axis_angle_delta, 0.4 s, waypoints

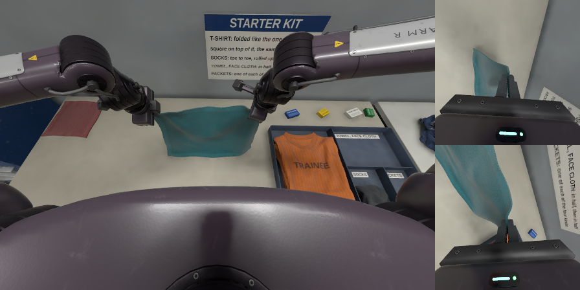R 479 -135 286, 43 1 -90, 85 -33 41, 3. L 465 229 286, 43 2 -90, 90 2 43, 3. Base. Head 0 63. Camera 119 1 717, 45 0 -89, 0 -100 0

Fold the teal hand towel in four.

right position: -0.3 -0.8 2.6; rotation: -0.40 -0.15 0.90 15.9; gripper: 0.0
left position: 0.7 0.6 2.6; rotation: 0.16 -0.93 -0.33 2.8; gripper: 0.0
base: 0.0 0.0 0.0
head: 0.1 0.0
